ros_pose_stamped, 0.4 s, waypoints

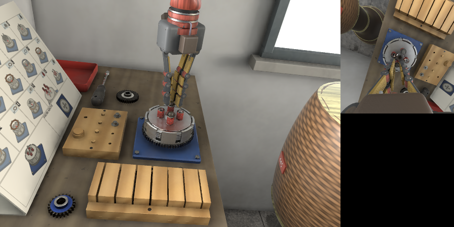R 506 -11 938, 0 0 -100, 80 61 0, 14. Base. Camera 432 551 1256, 11 -83 -55, -97 -20 12
pose: {position: {x: 0.5062, y: -0.0112, z: 0.9379}, orientation: {x: 0.444, y: 0.896, z: 0.000, w: 0.000}}
gripper: {position: 0.0141}
base: {forward: 0.0000, left: 0.0000, turn_left: 0.000}

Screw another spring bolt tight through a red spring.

pose: {position: {x: 0.5059, y: -0.0109, z: 0.9347}, orientation: {x: 0.235, y: 0.972, z: 0.002, w: 0.003}}
gripper: {position: 0.0001}
base: {forward: 0.0000, left: -0.0001, turn_left: 0.000}
